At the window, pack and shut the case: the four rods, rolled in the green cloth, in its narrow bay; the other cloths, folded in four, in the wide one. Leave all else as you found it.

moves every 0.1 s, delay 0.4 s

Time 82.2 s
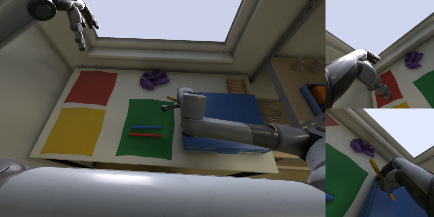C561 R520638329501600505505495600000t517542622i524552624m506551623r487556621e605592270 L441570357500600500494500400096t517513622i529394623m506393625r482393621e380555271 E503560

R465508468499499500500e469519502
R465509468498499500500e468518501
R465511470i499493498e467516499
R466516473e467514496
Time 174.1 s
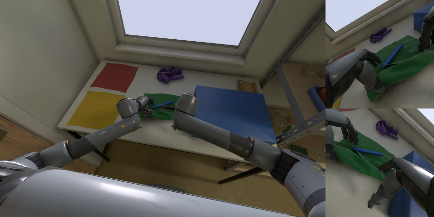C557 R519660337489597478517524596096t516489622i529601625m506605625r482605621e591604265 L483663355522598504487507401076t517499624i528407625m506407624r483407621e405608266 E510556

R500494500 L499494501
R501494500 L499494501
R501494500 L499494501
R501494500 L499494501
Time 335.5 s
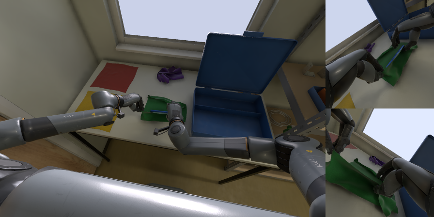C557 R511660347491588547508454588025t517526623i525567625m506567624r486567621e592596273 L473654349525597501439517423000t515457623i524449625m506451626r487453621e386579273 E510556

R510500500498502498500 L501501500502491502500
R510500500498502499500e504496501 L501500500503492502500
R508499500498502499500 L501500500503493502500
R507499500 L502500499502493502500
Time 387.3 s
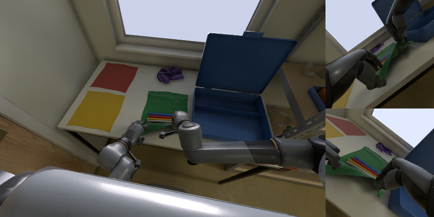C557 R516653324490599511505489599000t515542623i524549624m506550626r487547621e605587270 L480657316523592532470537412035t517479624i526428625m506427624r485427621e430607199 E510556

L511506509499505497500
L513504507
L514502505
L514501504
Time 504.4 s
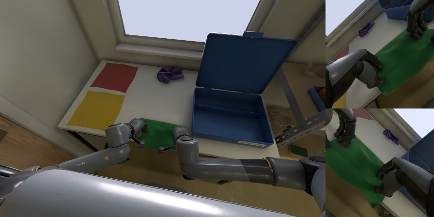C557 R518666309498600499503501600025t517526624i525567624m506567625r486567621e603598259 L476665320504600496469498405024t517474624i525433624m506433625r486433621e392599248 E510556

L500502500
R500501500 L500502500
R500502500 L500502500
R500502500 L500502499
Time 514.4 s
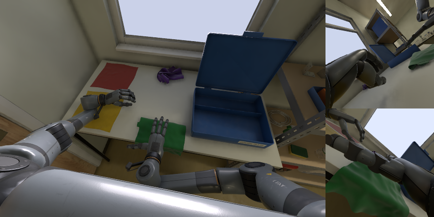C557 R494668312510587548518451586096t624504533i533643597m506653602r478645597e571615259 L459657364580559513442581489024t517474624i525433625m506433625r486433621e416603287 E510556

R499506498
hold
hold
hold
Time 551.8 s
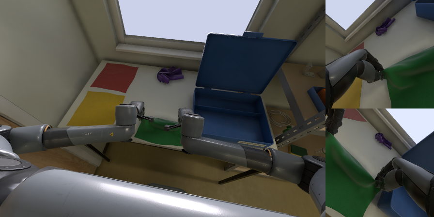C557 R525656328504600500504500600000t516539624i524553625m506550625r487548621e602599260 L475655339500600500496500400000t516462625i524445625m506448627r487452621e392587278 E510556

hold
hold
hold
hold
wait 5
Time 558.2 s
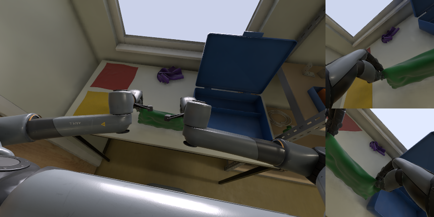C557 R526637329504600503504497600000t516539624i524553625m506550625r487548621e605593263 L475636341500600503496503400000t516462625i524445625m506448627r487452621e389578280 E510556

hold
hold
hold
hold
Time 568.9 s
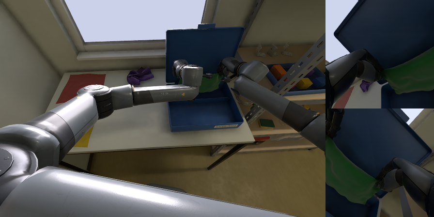C557 R579630390497594534481466592000t516539624i524553625m506550625r487548621e612580266 L526630388493594533519534408000t516462625i524446625m506448627r487452621e451587311 E510556

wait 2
R500500501 L500500501
R499501502 L500501502
R499502504 L499503504
R499504505 L499505505
R499506505 L499506505
R499508504 L499507505
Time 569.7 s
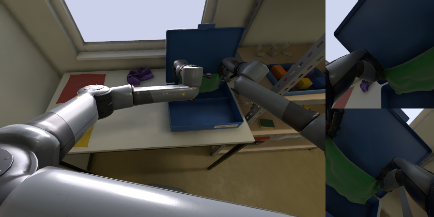C557 R579630390497594534481466592000t516539624i524553625m506550625r487548621e612580266 L526630388493594533519534408000t516462625i524446625m506448627r487452621e452587311 E510556

R500508502 L500508503e503499501
R500509500 L500509501
R500509499 L499509500
R500508498 L499509498
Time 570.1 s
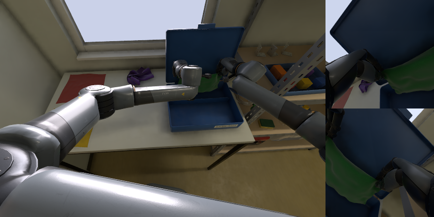C557 R578633392497594534481466592000t516539624i524553625m506550625r487548621e610581268 L526632391493594533519534408000t516462625i524446625m506448627r487452621e453587311 E510556

R500507495 L500507495
R501505492 L501506492
R501504491 L501505490
R501504490 L500504490
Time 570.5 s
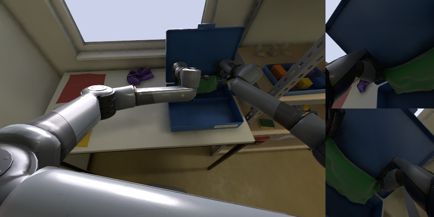C557 R578636393497594534481466592000t516539624i524553625m506550625r487548621e608583269 L526636392493594533519534408000t516462625i524446625m506448627r487452621e454587311 E510556

R501505491 L500504491
R501506492 L500505492
R500505492 L500506492
R500506492e503501494 L500507492
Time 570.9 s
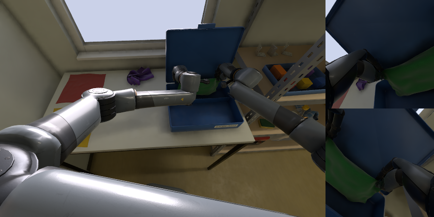C557 R578640390497594534481466592000t516539624i524553625m506550625r487548621e608585267 L526639389493594533519534408000t516462625i524446625m506448627r487452621e453589310 E510556

R500506493 L501506492
R500505494 L501505493
R500504495 L500504495
R500502497 L500502497
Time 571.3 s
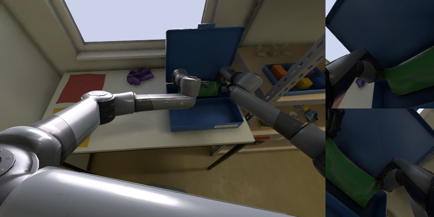C557 R579642386497594534481466592000t516539624i524553625m506550625r487548621e609588263 L526642385493594533519534408000t516462625i524446625m506448627r487452621e452591308 E510556

hold
R500500499 L500500499
hold
hold
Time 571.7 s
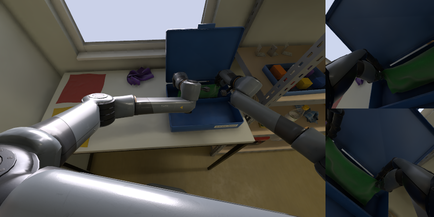C557 R579645384497594534481466592000t516539624i524553625m506550625r487548621e610588261 L527644383493594533519534408000t516462625i524446625m506448627r487452621e452592307 E510556

hold
hold
hold
hold
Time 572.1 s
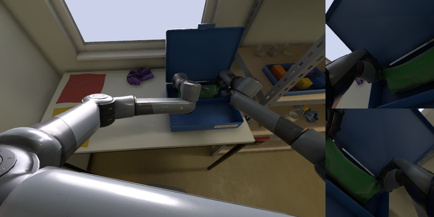C557 R579645384497594534481466592000t516539624i524553625m506550625r487548621e610589261 L527645382493594533519534408000t516462625i524446625m506448627r487452621e452593307 E510556

hold
hold
R500500499 L499500499
R500501498 L499501498
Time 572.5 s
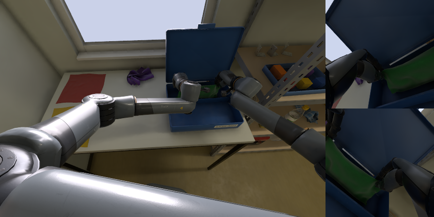C557 R579645384497594534481466592000t516539624i524553625m506550625r487548621e610589261 L527645382493594533519534408000t516462625i524446625m506448627r487452621e452593307 E510556

R500502496499500500500 L500502496499500500500
R500503495 L500503495
R500504494498500500500 L500504494499500500500
R500506493 L500505493499500500500
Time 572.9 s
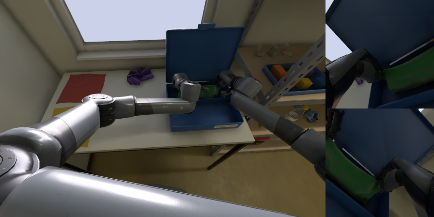C557 R579645383497594534481466592000t516539624i524553625m506550625r487548621e610589261 L527645382493594533519534408000t516462625i524446625m506448627r487452621e452593307 E510556

R500505494499500499500 L500505493499500500500
R500506494498500499500 L500506494498500500500e499500500
R500505494 L500506494
R501505494498500500500 L500505494498500499500
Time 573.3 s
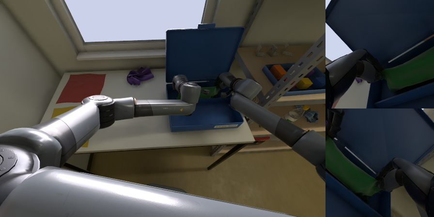C557 R579647381496595532481468593000t516539624i524553625m506550625r487548621e610589260 L527647380493595532519533407000t516462625i524446625m506448627r487452621e452594307 E510556

R501505494498500500500 L500506494
R500506495498500499500 L500506495498500500500
R500508495 L500507495498500500500
R500508497499500500500 L500507497
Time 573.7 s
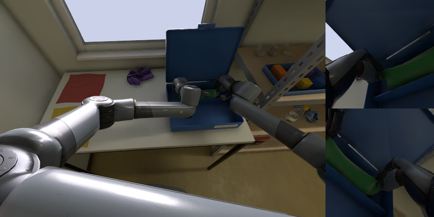C557 R579650379497595530481470593000t516539624i524553625m506550625r487548621e611589259 L527650378493595530519530407000t516462625i524446625m506448627r487452621e452594306 E510556

R500508498499500500500 L500507498499500499500
R500506499 L500506499
R500505499499500500500 L500505500
R500504499 L500503500
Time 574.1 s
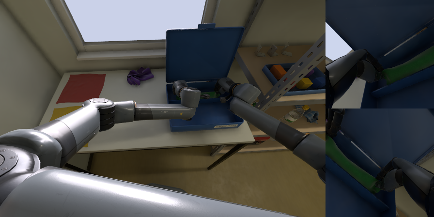C557 R579653377498596528481472594000t516539624i524553625m506550625r487548621e611590258 L527653375494596527519528406000t516462625i524446625m506448627r487452621e452595305 E510556

hold
L499500499
hold
hold
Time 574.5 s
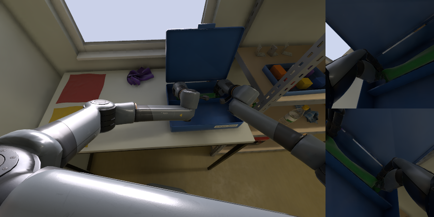C557 R579656376498596526481474595000t516539624i524553625m506550625r487548621e610590259 L527655375495596526519527406000t516462625i524446625m506448627r487452621e452596305 E510556

hold
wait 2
R500500501 L500501501499500500500
R500501503499500499500 L500502502
R500503504 L500503503499500500500
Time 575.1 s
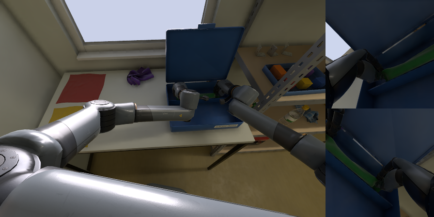C557 R579656376498596526481474595000t516539624i524553625m506550625r487548621e610591259 L527656375495596526519527406000t516462625i524446625m506448627r487452621e452597304 E510556

R500503506 L500504503
R500504507499500500500 L499504504499500500500
R500505507 L499505505
R500506507499500499500 L499505506499500499500
R499505508 L499505506499500499500
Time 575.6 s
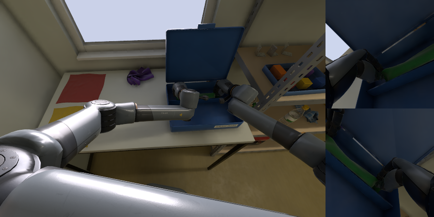C557 R579657377499597525480475595000t516539624i524553625m506550625r487548621e609590260 L527657376494597525519525405000t516462625i524446625m506448627r487452621e453596304 E510556

R500505507499500500500 L499505507499500500500
R500505507499500500500 L499506507499500500500
R500506507499500500500 L499505506
R500507507 L499505506499500500500
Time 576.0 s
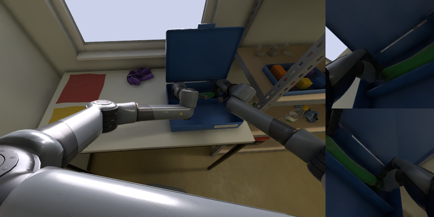C557 R579659380499597524480476595000t516539624i524553625m506550625r487548621e607590264 L527659378495597523520524405000t516462625i524446625m506448627r487452621e454596304 E510556

R500506506499500499500 L499505505
R500505505 L499505504499500499500
R500504504499500500500 L499504503
R500503502 L499503502499500500500
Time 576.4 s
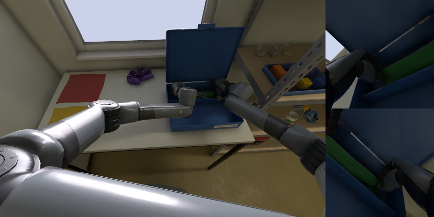C557 R579662383499597522480478595000t516539624i524553625m506550625r487548621e604590268 L526661381495597522520523405000t516462625i524446625m506448627r487452621e456596304 E510556

hold
hold
R500500500
hold
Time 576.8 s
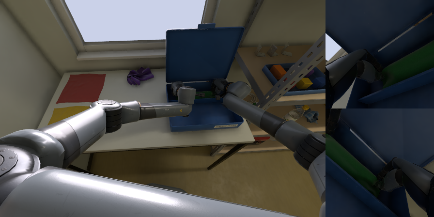C557 R579664386500598521480479596000t516539624i524553625m506550625r487548621e602589271 L526663383496598521520521404000t516462625i524446625m506448627r487452621e458596304 E510556

hold
hold
hold
R500501500
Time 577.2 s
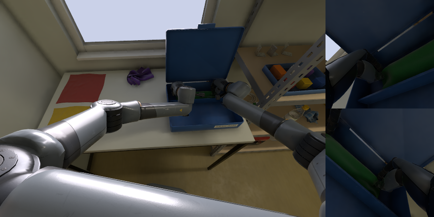C557 R579664386499598521480479596000t516539624i524553625m506550625r487548621e601589272 L526663383496598520520520404000t516462625i524446625m506448627r487452621e458596304 E510556

hold
hold
hold
Rt503524489i499487494m500493496r500501500 Lt504473488i499514493m500510494r500499500
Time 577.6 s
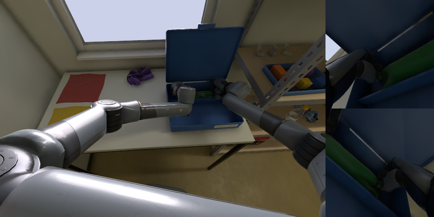C557 R579664386499598521480479596000t516539624i524553625m506550625r487548621e601589271 L526663383496598520520520404000t516462625i524446625m506448627r487452621e458596304 E510556

Rt502510495i500497498m500502498r499508500 Lt502487495i500505497m500501497r499492500
Rt501495499i501508500m500512500r499512500 Lt501504498i501493499m500490498r499488501
Rt500489500i501512500m500512500r499515500 Lt501510499i501490499m500490498r499485500
Rt500487501i501512500m500514500 Lt501512500i501490500m500489499
Rt500491501i501507500m500507500r499507500 L500500500r499493499
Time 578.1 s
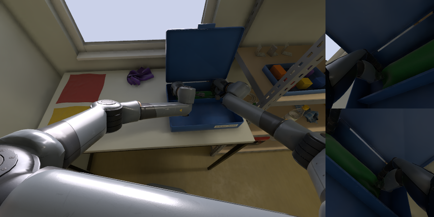C557 R579665386499598521480479596000t516539624i524553625m506550625r487548621e601590272 L526663383496598520520520404000t516462625i524446625m506448627r487452621e458596304 E510556

Rt500497500i500502500m500503500r500503500 Lt500503500i500498500m500497500r500497500
hold
R500500500 Li500501500m500501500
hold
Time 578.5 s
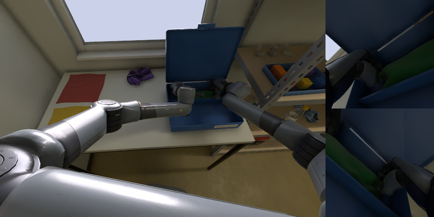C557 R579665386499598521480479596015t517531623i525563624m506562624r486563621e601590271 L526664383495598520520520404015t517469623i525437624m506437625r486438621e458596304 E510556

hold
hold
hold
L500500500
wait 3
R500497500 L500497500
R501494500 L499494500
R501490500 L499491500e495495505
R500487500 L498488500
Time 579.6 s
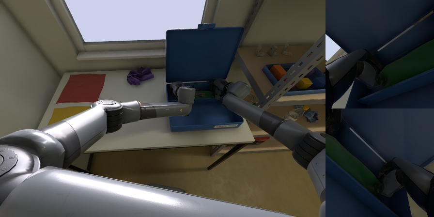C557 R579665386499598521480479596020t517529623i525565624m506565624r486565621e601590271 L526664383496598520520521404020t517472623i525435625m506435625r486435621e458596304 E510556

R501485500 L498484500
R501483499 L499483499
R501482498 L498482498
R502482497 L498482497
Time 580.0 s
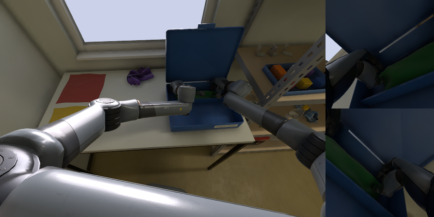C557 R579662386499598521480479596020t517529623i525565624m506565624r486565621e602588271 L526661383496598520520521404020t517472623i525435625m506435625r486435621e457595305 E510556

R501482497 L498483497
R501483496 L499483496
R502485496 L499485496
R501488496e508489498 L499487496
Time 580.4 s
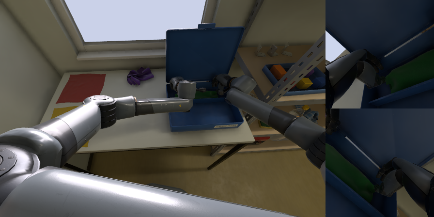C557 R580654385500598521480479596020t517529623i525565624m506565624r486566621e606585270 L525653382496598520520521404020t517472623i525435625m506435625r486435621e453593307 E510556

R501490497e506491499 L499490496
R500493498 L499493498
R500497498
hold
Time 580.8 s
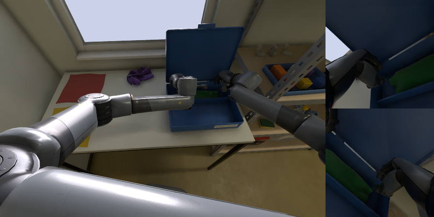C557 R581648384500598521480479596020t517529623i525565624m506565624r486566621e610582268 L524647381496598520520521404020t517472623i525435625m506435625r486435621e450592308 E510556

hold
hold
hold
R499498499 L499499499500502500500
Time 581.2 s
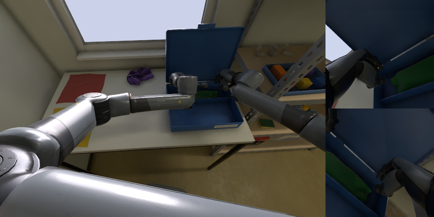C557 R581645383499598521480479596020t517529623i525565624m506565624r486566621e612579267 L524644380496598520520521404020t517472623i525435625m506435625r486435621e449592308 E510556

R498497498 L498499498501505500500
R497495497499501500500 L497498497502509500500
R496494496499502500500 L496498497502513500500e478495502
R495492495 L494498498502516500500
R495492494499501500500 L493498498503517499500
R495491494499502501500 L493498497503518499500
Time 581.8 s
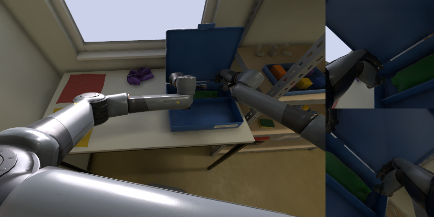C557 R580645382500598521480480596020t517529623i525565624m506565624r486566621e612579267 L523644380496598521515522403020t517472623i525435625m506435625r486435621e447592308 E510556

R495492493499502501500 L494498497503518499500
R496493492499502500500 L494498498503518499500
R495494492499501500500 L493498498503518499500
R495494492499501501500 L493499498502518499500e477488498
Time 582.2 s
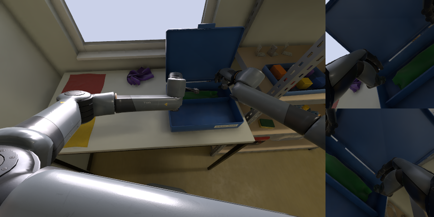C557 R578641380500598519482481597020t517529623i525565624m506565624r486566621e613578265 L521643379502597526492526404020t517472623i525435625m506435625r486435621e436590308 E510556

R496494491499502501500 L494499499502519499500e479487498
R497495490499502500500 L494499500502518498500e482489497
R496495490499502500500 L494500499502518498500e483491496
R497496490 L494500500502518498500e486491497
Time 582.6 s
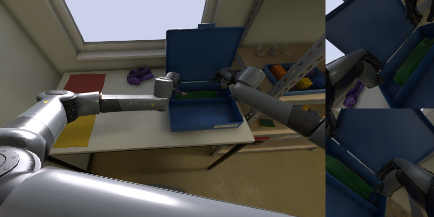C557 R577638377500598518485482597020t517529623i525565624m506565624r486566621e615578264 L519642378509595528469530410020t517472623i525435625m506435625r486435621e425587307 E510556

R497496490499501501500 L494500500502518498500e489492498
R498496490499501501500 L493500501502518497500e491492499
R497497489499501500500 L493501501502518497500
R498497489499502500500 L494502501502518497500
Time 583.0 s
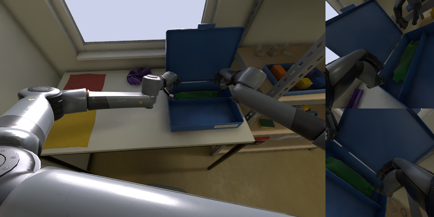C557 R575636373500599517488483598020t517529623i525565624m506565624r486566621e617577261 L517642377520594527444534424020t517472623i525435625m506435625r486435621e417582306 E510556

R498497489 L494502501501518497500
R498498489499501500500 L494501502501518497500
R499499489499501500500 L495501503501519497500
R499499489499501500500 L496502502501519497500
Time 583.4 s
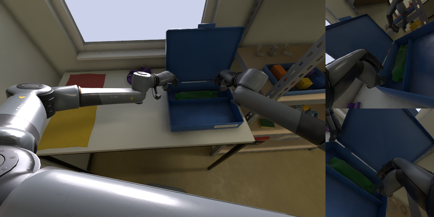C557 R574634368499599516490484598020t517529623i525565624m506565624r486566621e619576258 L515642378530592524427539444020t517472623i525435625m506435625r486435621e413579305 E510556

R499498489499501501500 L495502502501518497500
R499499490 L495502502500516498500
R500499491 L496502502500514498500
R500499493 L498501502500510498500
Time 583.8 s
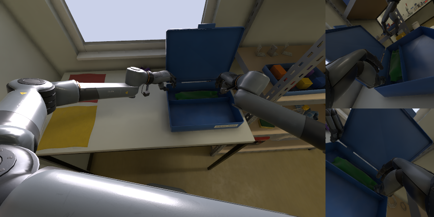C557 R573633363499599515492485599020t517529623i525565624m506565624r486566621e620576255 L513643378540590516416543467020t517472623i525435625m506435625r486435621e414576307 E510556

R500500495499501500500 L498502501500507499500
L499500500500504499500
R500500499500500500500
hold
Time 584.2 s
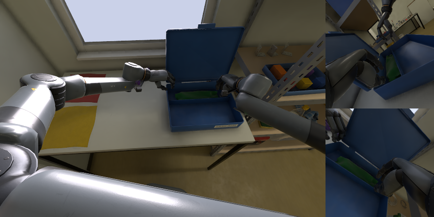C557 R573633359499599514493486599020t517529623i525565624m506565624r486566621e622575252 L511644379546589507412546487020t517472623i525435625m506435625r486435621e420575311 E510556

hold
hold
hold
hold
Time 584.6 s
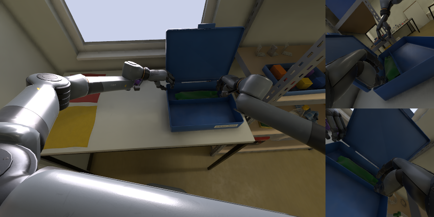C557 R573633358499599514494486599020t517529623i525565624m506565624r486566621e622575251 L510644379547588505412547491020t517472623i525435625m506435625r486435621e423576311 E510556

R499500500 L500501500
hold
R500500500
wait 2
L500497500500500501500
L501494500500500502500
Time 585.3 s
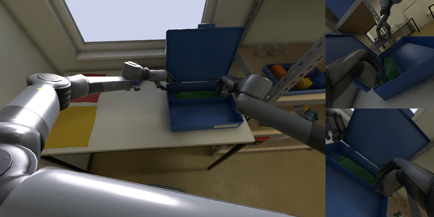C557 R573633358499599514494486599020t517529623i525565624m506565624r486566621e622575251 L510644379547588505412547491020t517472623i525435625m506435625r486435621e423576311 E510556

L502490500500500503500
L502488500499500504500
L503484501499500505500
L503483500500500506500
L503483500500501505500
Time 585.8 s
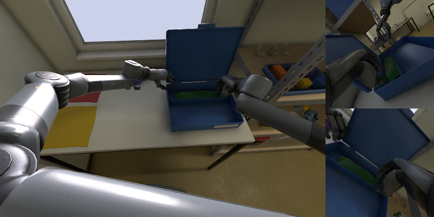C557 R573633358499599514494486599020t517529623i525565624m506565624r486566621e622575251 L511642379545589505411545491020t517472623i525435625m506435625r486435621e423575312 E510556

L503486500499501505500
L503489500499500504500
L501493500
L500496500500500501500
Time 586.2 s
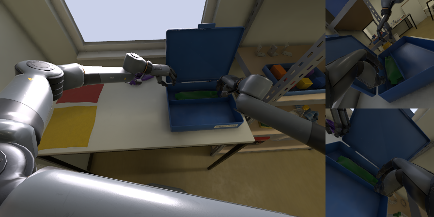C557 R573633358499599514494486599020t517529623i525565624m506565624r486566621e622575251 L512636379538592504408538490020t517472623i525435625m506435625r486435621e422568314 E510556

hold
hold
hold
hold
